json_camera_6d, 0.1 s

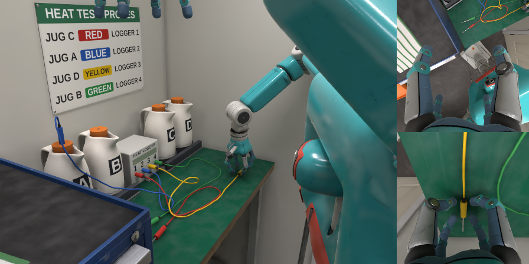R 150 128 1117, 9 88 47, -27 -43 86, 37, tips 0 -25 123, 26 0 123, 0 26 123, -25 0 123. L -89 -191 495, 0 94 34, 19 -34 92, 126, tips 0 73 123, 73 0 123, 0 -73 123, -73 0 123. Base. Camera 532, 0 -94 -34
{"right": {"position": [0.150, 0.128, 1.117], "rotation": [-0.958, 0.205, -0.202, -0.274, -0.430, 0.860], "gripper": 0.037, "thumb": [0.000, -0.025, 0.123], "index": [0.026, 0.000, 0.123], "middle": [0.000, 0.026, 0.123], "ring": [-0.025, 0.000, 0.123]}, "left": {"position": [-0.089, -0.191, 0.495], "rotation": [-0.982, -0.065, 0.177, 0.188, -0.338, 0.922], "gripper": 0.126, "thumb": [0.000, 0.073, 0.123], "index": [0.073, 0.000, 0.123], "middle": [0.000, -0.073, 0.123], "ring": [-0.073, 0.000, 0.123]}, "base": [0.000, 0.000, 0.000]}

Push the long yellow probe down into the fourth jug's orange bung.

{"right": {"position": [0.150, 0.144, 1.122], "rotation": [-0.960, 0.203, -0.195, -0.267, -0.432, 0.862], "gripper": 0.029, "thumb": [0.000, -0.020, 0.123], "index": [0.021, 0.000, 0.123], "middle": [0.000, 0.022, 0.123], "ring": [-0.020, 0.000, 0.123]}, "left": {"position": [-0.089, -0.191, 0.495], "rotation": [-0.982, -0.065, 0.177, 0.188, -0.338, 0.922], "gripper": 0.126, "thumb": [0.000, 0.073, 0.123], "index": [0.073, 0.000, 0.123], "middle": [0.000, -0.073, 0.123], "ring": [-0.073, 0.000, 0.123]}, "base": [0.000, 0.000, 0.000]}
